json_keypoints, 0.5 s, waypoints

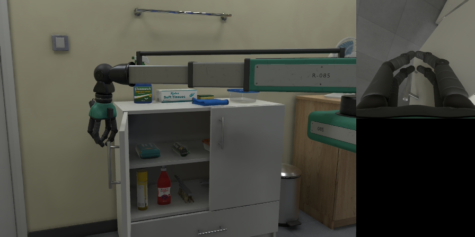R 742 -484 786, 7 -12 -99, -88 -47 0, 0, tips 19 -7 147, 18 6 147, -18 10 147, -18 -10 147. Camera 812 631 1048, -31 -94 -16, -95 31 0
{"arm": {"points": [733.9, -469.8, 905.0, 750.9, -479.8, 786.2, 733.2, -489.1, 786.1], "thumb": [18.9, -7.3, 147.4], "index": [18.4, 6.4, 147.4], "middle": [-18.4, 9.7, 147.1], "ring": [-18.4, -9.7, 147.2]}}

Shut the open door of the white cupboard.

{"arm": {"points": [704.2, -463.5, 904.9, 721.0, -473.7, 786.1, 703.2, -482.8, 786.1], "thumb": [18.3, -1.0, 145.2], "index": [18.4, -1.4, 144.6], "middle": [-18.4, 2.4, 144.4], "ring": [-18.4, -2.1, 144.5]}}
